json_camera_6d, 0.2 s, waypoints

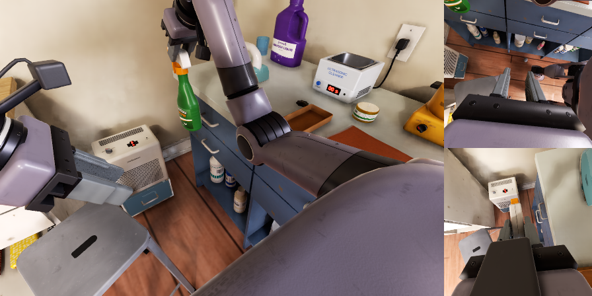R -108 -241 525, -38 19 91, 82 -38 42, 28. L -153 52 297, 47 40 79, 57 55 -61, 34. Head -35 42. Camera 1259, 0 -74 -67
{"right": {"position": [-0.108, -0.241, 0.525], "rotation": [-0.426, -0.905, 0.013, 0.823, -0.381, 0.422], "gripper": 0.028}, "left": {"position": [-0.153, 0.052, 0.297], "rotation": [0.675, -0.737, -0.032, 0.569, 0.548, -0.613], "gripper": 0.034}, "head": [-0.611, 0.733]}

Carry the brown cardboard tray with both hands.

{"right": {"position": [-0.076, -0.274, 0.517], "rotation": [-0.424, -0.906, 0.008, 0.823, -0.381, 0.421], "gripper": 0.018}, "left": {"position": [-0.153, 0.052, 0.297], "rotation": [0.675, -0.737, -0.032, 0.569, 0.548, -0.613], "gripper": 0.034}, "head": [-0.611, 0.733]}
